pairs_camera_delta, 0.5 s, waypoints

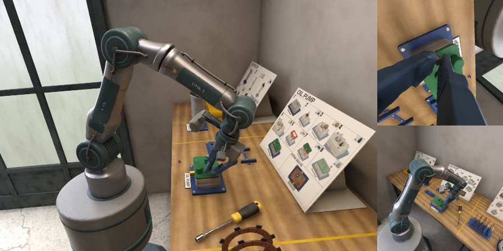R 73 148 807, -30 75 59, -79 -54 28, 8. Base. Camera 569, -7 -91 -42

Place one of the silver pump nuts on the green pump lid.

position x=+19 y=-3 z=+18 rotation rx=+0.2 ry=-1.4 rz=-0.4 grip=-2 | base forward=+0 left=+0 turn_left=+0.0
